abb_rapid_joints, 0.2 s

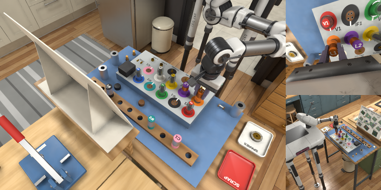R joints -82 97 79 115 78 97 146, 636 176 973, 0 0 -100, 0 -100 0, 25. Torso joints 613. Base. Camera 1123 299 1572, -45 -39 -80, -66 75 0
MoveAbsJ [-82.3,97.4,78.9,115.0,78.2,96.9,146.1], vmax, fine, tool0;
g_MoveTo 24.7;
Set_torso [612.9];
Set_base [0.0,0.0,0.0];

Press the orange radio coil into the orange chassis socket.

MoveAbsJ [-82.3,96.6,80.3,115.7,79.8,96.0,145.8], vmax, fine, tool0;
g_MoveTo 0.0;
Set_base [-0.1,-0.2,0.0];
